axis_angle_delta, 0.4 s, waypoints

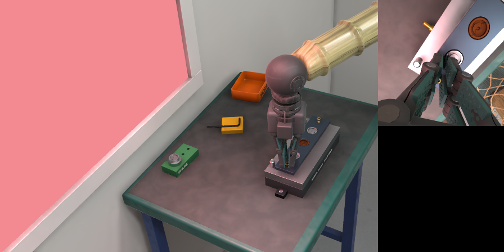R 690 77 888, 0 0 -100, -86 -51 0, 8. Camera 120 808 1746, 61 -48 -62, -69 -71 -13

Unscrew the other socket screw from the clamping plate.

position: 0.7 1.0 -0.1; rotation: 0.00 0.00 1.00 48.7; gripper: 0.0
